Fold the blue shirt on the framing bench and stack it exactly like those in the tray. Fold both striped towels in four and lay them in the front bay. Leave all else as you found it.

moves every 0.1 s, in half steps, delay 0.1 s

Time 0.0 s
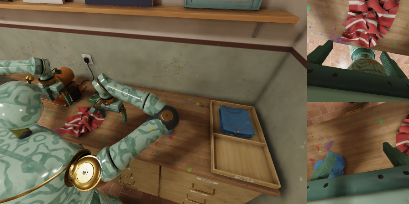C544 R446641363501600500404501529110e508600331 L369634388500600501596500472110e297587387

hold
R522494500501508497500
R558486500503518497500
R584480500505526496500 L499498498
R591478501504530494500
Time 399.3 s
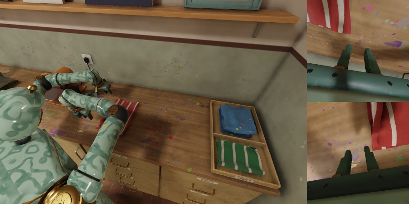C544 R396667389504597526596504471030e458611343 L412668449518591538404507528030e331623419

hold
R515496494499486498503 L504496494495488498506
R531494487497474499504 L508496488490476496513
R543492482497468497500 L511496485487470495500
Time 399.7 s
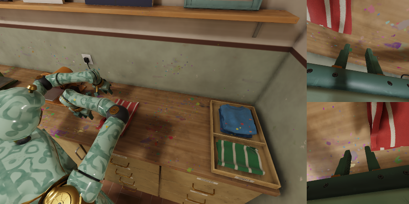C544 R398667388503597525597503477034e459611342 L413667448517591537403509523043e331623419

R543492482497468497500 L511498485488470496507
R541492483497468497500 L511496485486470497500
R543492482497468497503 L511496485485470495506
R543490482497468497500 L513498484485470495500
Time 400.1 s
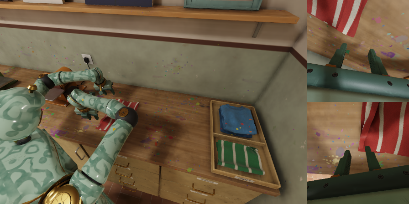C544 R407665385499597523600501500037e469610338 L415667445512594531401513501056e336621419

R541490483495468498500 L511496485487470495507
R541492485495470498500 L511496485487470495500
R543492484497470497503 L511496485487470495507
R543492482497468497500 L511496485486470497500
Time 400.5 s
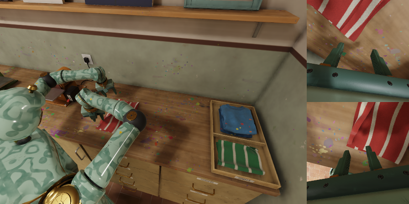C544 R416664382496598519597500523040e478608333 L417666442510596524404516478070e340619419

R541492483497468497500 L513496484486470497505
R537496485497468499500 L513502484488468496500
R533500486500466500500 L514508481490468497506
R531504487502466499500 L512512482492466501500
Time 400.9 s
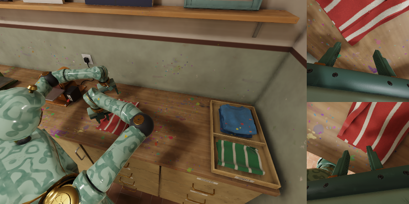C544 R424663379492598516589499545040e485607327 L420667439508598518412515455081e344617419

R531504485502466499503 L514510481492466501506
R531502485502466499500 L514510481492466501500
R531502487503466501500 L514510481491466499506
R531502487503466501500 L514510481491466499500
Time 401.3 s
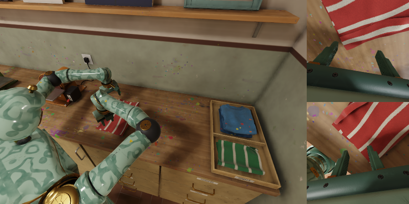C544 R429663376489598516577498563043e491608322 L423669436504599514424512437087e349615418

R531504485502466499500 L514510481491466499505
R533502484502466499500 L514510481492466501500
R531502485502466499503 L514512481492466501506
R531502487502466499500 L516510481491466499500
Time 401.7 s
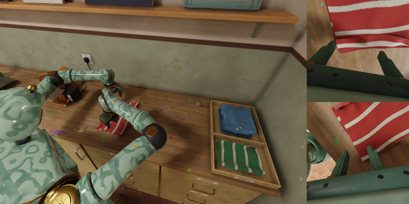C544 R437664373485598514557498582043e496609316 L426672432501600508444507417104e354615418

R531502487502466499500 L516510481491468499506
R533502486502466499500 L514510481492466501500
R531502485500468500500 L514510481492468501500
R520502490500480500500 L508506488494480500500
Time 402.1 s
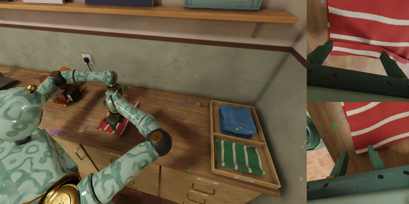C544 R444665370482598510535497594046e500610311 L429674428500600502466502406110e358614417

hold
hold
R497498499500500500500
L501502497
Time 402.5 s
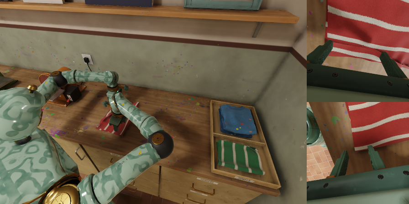C544 R445665370481598509529497596046e501610309 L430675427500600500472500404110e359614416

L505522496
L509542496
L506538498
L502522499
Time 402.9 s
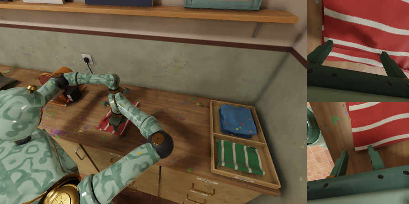C544 R445665370481598509529497596046e501610309 L431681427500600500472499404110e360617416

L497510499
L497508499
L492506501
L486502503
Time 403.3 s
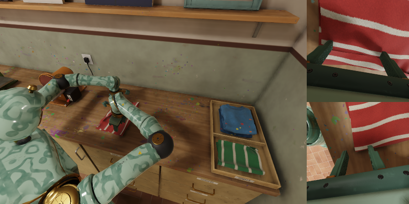C544 R445665370481598509529497596046e501610309 L431683427500600500471500404110e361619416

L481498506
L481498506
L480498504
L482498503
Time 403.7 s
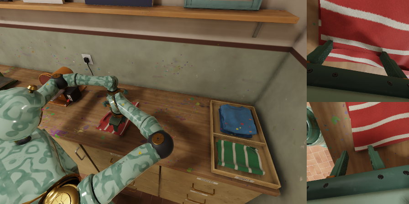C544 R445665370481598509529497596046e501610309 L428683428500600500471500404110e357619417

L483498505e484492502
L483500505
hold
L496498500
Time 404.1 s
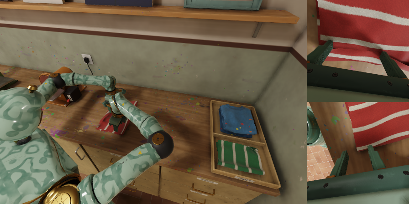C544 R445665370481598509529497596046e501610309 L424684429500600500471500404110e354618418

hold
hold
R508504531500500504512
R515510563501500508523
R519514579500500511500
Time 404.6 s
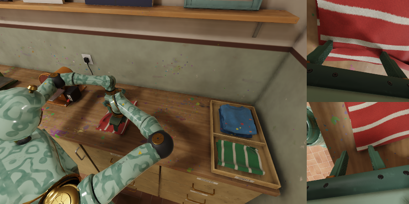C544 R445665370481598509529497596047e501610310 L424683429500600500471500404110e353618418

R519512579501498513511
R519510577503498512500
R517512577503500512510
R512518575504500509500
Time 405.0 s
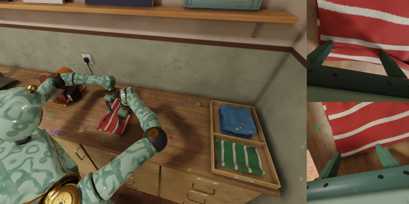C544 R450668388471595509529500596080e496615318 L424683429500600500471500404110e353618418

R506524571503500507510
R502526568505500507500
R502528568505500507510
R502528568505500507500
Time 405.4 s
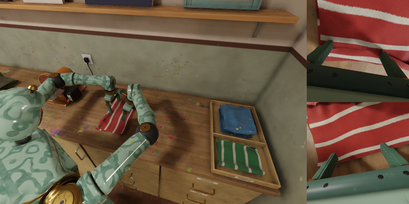C544 R452672403465593510528501596100e488620327 L424683429500600500471500404110e353618418

R502528564502500506500
R499524544
R498520522
R497518510
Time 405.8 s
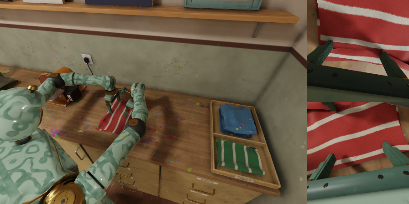C544 R452678415461591511528501596110e475625337 L424683429500600500471500404110e354618418

R497518508502502499500
R497518508
R496516506
R499510503
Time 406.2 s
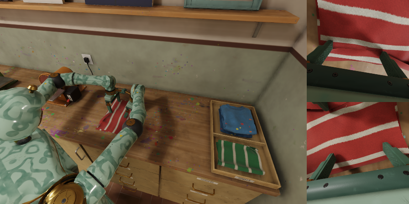C544 R451682417461591512529500596110e472628338 L424683429500600500471500404110e354618418

hold
hold
L493500503
L484500504
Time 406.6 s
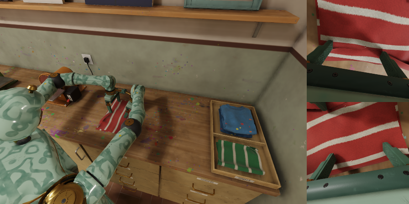C544 R451683417461591511529501596110e471628339 L424683429500600500471500404110e353618418

L481500506
L481498506
L481498506
L481500506
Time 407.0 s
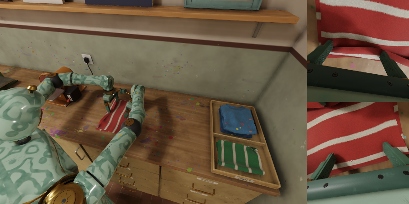C544 R451683417461591511529501596110e471628339 L421683430500600500471500404110e350618419

L481500506
L483500505
L488500503
hold
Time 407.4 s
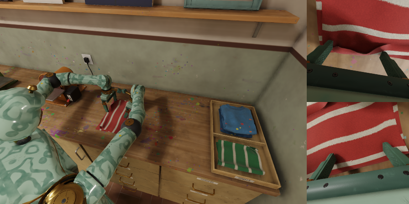C544 R451683417461591511529501596110e471628339 L417683431500600500471500404110e346619419

hold
L500500500
hold
hold
L500500500
L501502502
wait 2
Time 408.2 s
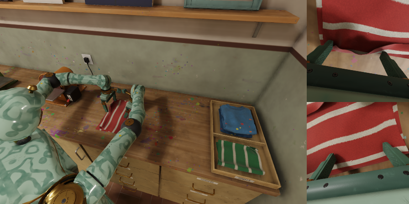C544 R451683417461591511529500596110e471628339 L416684431500600500471500404110e346619419

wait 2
L494496500496500502500
L488494503490500502500
L484492504488500503500
L486494503488500503500
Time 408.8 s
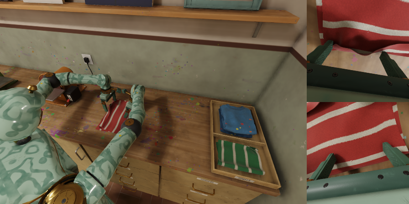C544 R451683417461591511529500596110e471628339 L415683432499600497471497404110e346619419

L486494503490500502500
L485494506491500504500
L483494507491500504500
L484496504491500504500
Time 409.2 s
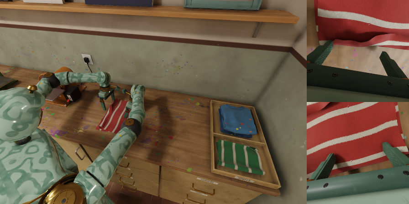C544 R451683417461591511529500596110e471628339 L412682433497599489471489405110e345619419

L490498502
L496498502498500501500
hold
hold
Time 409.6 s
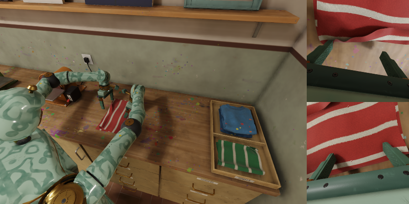C544 R451683417461591511529501596110e471628339 L410681433495599485472484405110e344619419

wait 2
L501500491500506500500
L500500485500512500500
L501500480500514500500
L500498478500514500500
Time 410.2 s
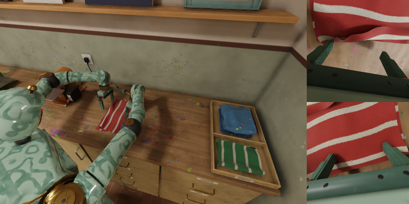C544 R451683417461591511529501596110e471628339 L410681432495599485468484407110e344619419

L493498473500520500500
L486498465500526500500
L480500463500528500500
L480500463500528500500
